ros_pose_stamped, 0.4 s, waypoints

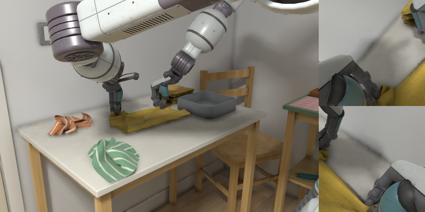R 714 -259 20, 2 -1 -100, 99 -14 2, 0, tips 16 55 150, 31 67 154, 5 72 154. L 810 -65 21, 1 -1 -100, -79 61 -2, 0, tips 23 -56 150, 34 -70 154, 6 -65 153. Camera -117 753 439, 61 -73 -30, -77 -64 0
right_pose: {position: {x: 0.7143, y: -0.2586, z: 0.0200}, orientation: {x: 0.754, y: 0.657, z: 0.005, w: 0.009}}
right_gripper: {position: 0.0000}
right_thumb: {thumb_x: 0.0159, thumb_y: 0.0553, thumb_z: 0.1497}
right_index: {index_x: 0.0313, index_y: 0.0669, index_z: 0.1537}
right_middle: {middle_x: 0.0050, middle_y: 0.0718, middle_z: 0.1544}
left_pose: {position: {x: 0.8099, y: -0.0654, z: 0.0213}, orientation: {x: -0.443, y: 0.896, z: -0.009, w: 0.004}}
left_gripper: {position: 0.0000}
left_thumb: {thumb_x: 0.0231, thumb_y: -0.0563, thumb_z: 0.1502}
left_index: {index_x: 0.0343, index_y: -0.0705, index_z: 0.1544}
left_middle: {middle_x: 0.0065, middle_y: -0.0652, middle_z: 0.1526}

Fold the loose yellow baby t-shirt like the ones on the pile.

right_pose: {position: {x: 0.7132, y: -0.2591, z: 0.0214}, orientation: {x: 0.754, y: 0.656, z: 0.017, w: 0.022}}
right_thumb: {thumb_x: 0.0258, thumb_y: 0.0827, thumb_z: 0.1363}
right_index: {index_x: 0.0285, index_y: 0.0463, index_z: 0.1435}
right_middle: {middle_x: 0.0063, middle_y: 0.0585, middle_z: 0.1484}
left_pose: {position: {x: 0.8054, y: -0.0647, z: 0.0366}, orientation: {x: -0.469, y: 0.883, z: -0.023, w: 0.014}}
left_thumb: {thumb_x: 0.0264, thumb_y: -0.0830, thumb_z: 0.1369}
left_index: {index_x: 0.0291, index_y: -0.0476, index_z: 0.1440}
left_middle: {middle_x: 0.0068, middle_y: -0.0569, middle_z: 0.1483}
